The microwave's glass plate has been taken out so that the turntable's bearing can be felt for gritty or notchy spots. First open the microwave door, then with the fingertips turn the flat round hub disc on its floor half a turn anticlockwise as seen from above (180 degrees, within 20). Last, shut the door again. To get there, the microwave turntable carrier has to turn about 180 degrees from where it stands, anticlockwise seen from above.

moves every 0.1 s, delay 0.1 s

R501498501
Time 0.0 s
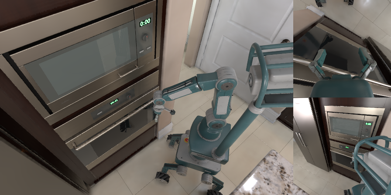C553 R515760411499600500467500405070

B501501504
B502504513
R501499500 B503508526
B505512539
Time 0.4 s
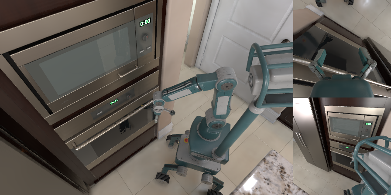C553 R514760408499600500470500405070

B507516551
B508519560
B508521568
B509522573
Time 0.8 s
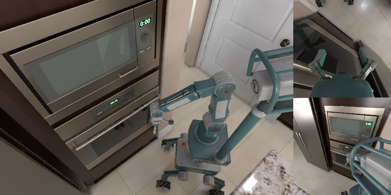C553 R510760386499600500485500401070

B509522577
B509522576
B509522574
B509521570
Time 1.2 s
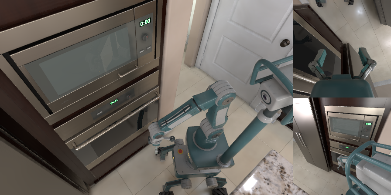C553 R509760355499600500508500400070

B508519563
B506516553
B505513543
B504509531
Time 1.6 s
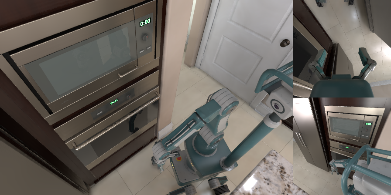C553 R514760330499600500526500403070

B503505518
hold
hold
hold
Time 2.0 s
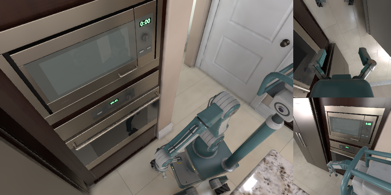C553 R516760325499600500530500405070

hold
hold
R498496503498502501500
R495493506496505503500
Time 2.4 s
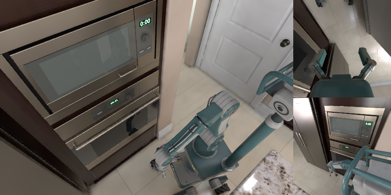C553 R516760325499600499530500405070

R491489511494508505500
R486484516492512507500
R482479521489516510500
R479475525487519513500
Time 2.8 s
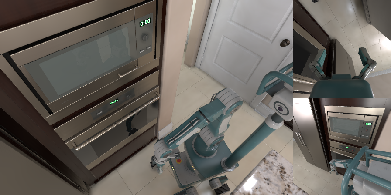C553 R511755330490599490516491402070

R478472528486521514500
R477471529486521515500
R478470531486522516500
R479470532486522517500
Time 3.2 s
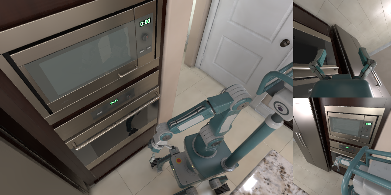C553 R501743342464590477489471405070

R480469533487522517500
R481469534488522517500
R482468535489522517500
R483468537489522517500
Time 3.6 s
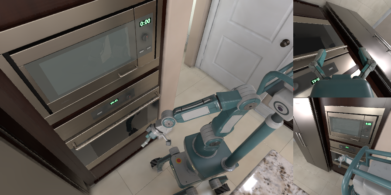C553 R492730356436573477470449419070

R486468538489522517500
R487467539489523518500
R489466540489523518500
R492467541490523518500
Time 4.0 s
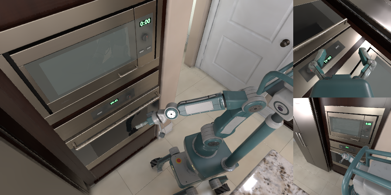C553 R487716372414551492463428441070

R494466543490523518500
R496467543490523517500
R499467544491523517500
R501466546491524517500
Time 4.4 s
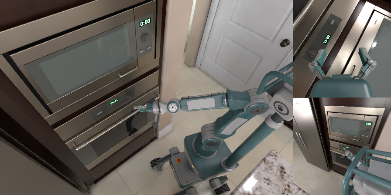C553 R485702391406528517468412466070

R504466546492525517500
R507467546492525517500
R510469544492524516500
R511471542493523515500
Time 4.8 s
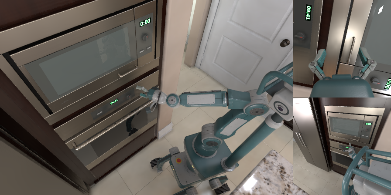C553 R487688410412509547482402487070

R511475536494520513500
R510480528495516510500
R508486519497511507500
R505491511498507504500
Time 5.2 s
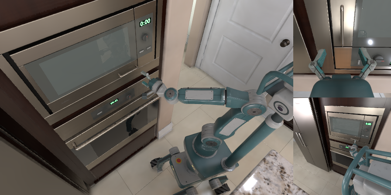C553 R492679424427501569498400498070

R503495506499504502500
R501498502
hold
hold
hold
